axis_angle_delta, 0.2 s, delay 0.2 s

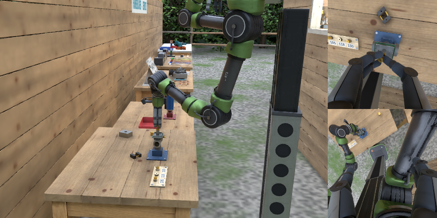R 248 -235 1581, 4 2 -100, -26 -97 -3, 126, tips 0 -75 146, 12 74 147, -12 74 147. L 472 -8 1020, -3 13 -99, 22 -97 -14, 0, tips 0 9 145, 12 -7 146, -12 -9 147. Base. Camera 50 1556 1544, 23 -94 -27, -97 -25 1

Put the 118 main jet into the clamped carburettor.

right position: 0.0 0.0 0.0; rotation: -0.93 -0.37 0.00 0.1
left position: 0.0 0.0 -0.3; thumb: 0.0 -0.5 -0.2; index: 0.0 0.5 -0.2; middle: 0.0 0.6 -0.2
base: 0.0 0.0 0.0
